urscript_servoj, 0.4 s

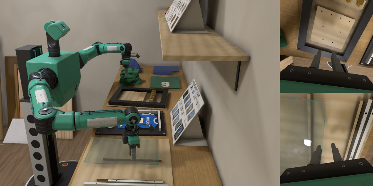R joints 78 59 -79 80 84 -90 -3, 645 -469 84, -1 0 -100, 40 -92 0, 30. L joints 112 88 -100 125 98 -99 46, 409 439 201, 0 -1 -100, 14 -99 1, 30. Torso joints 598. Base. Camera 884 -1543 831, -17 92 -36, 98 18 -1
servoj([1.3636, 1.0254, -1.3741, 1.3995, 1.4625, -1.5733, -0.0469]) # right
rq_move(186) # right
servoj([1.9578, 1.5293, -1.7506, 2.1825, 1.7080, -1.7237, 0.7988]) # left
rq_move(184) # left
set_torso([0.598])
set_base([0.000, 0.000, 0.0000])

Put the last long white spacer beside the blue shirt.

servoj([1.3336, 1.1063, -1.3350, 1.2801, 1.4678, -1.5650, -0.0115]) # right
set_base([0.000, 0.000, 0.0002])
